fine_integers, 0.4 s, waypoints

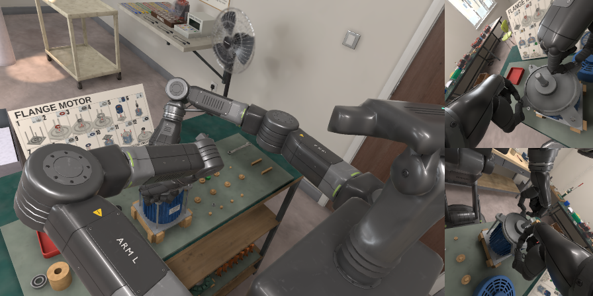R 532 -45 1045, -1 2 -100, -61 79 3, 0, tips 17 34 106, 20 55 108, 6 45 63, -10 43 55, -22 42 51. L 430 54 1044, 1 0 -100, -74 -68 0, 0, tips 15 -35 106, 19 -56 108, 7 -45 62, -10 -43 56, -22 -41 51. Base. Camera -4 337 1664, 52 -59 -62, -64 -75 17
53230,-4523,104452,10101,-29668,-386,33,1684,3441,10610,2028,5470,10813,638,4478,6287,-977,4297,5549,-2168,4192,5070,43007,5427,104413,28752,-12635,115,32,1537,-3506,10577,1867,-5555,10753,672,-4522,6248,-991,-4264,5619,-2168,-4149,5120,0,0,0

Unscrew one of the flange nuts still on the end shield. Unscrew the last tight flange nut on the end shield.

53467,-4983,104263,-1513,-31368,-190,675,1688,2939,10587,2036,5931,10786,639,4480,6279,-988,4320,5516,-2128,4192,5072,43373,5203,104289,22339,-22321,92,713,1496,-2955,10671,1861,-5926,10754,673,-4525,6240,-1017,-4233,5580,-2102,-4065,5210,-8,16,6
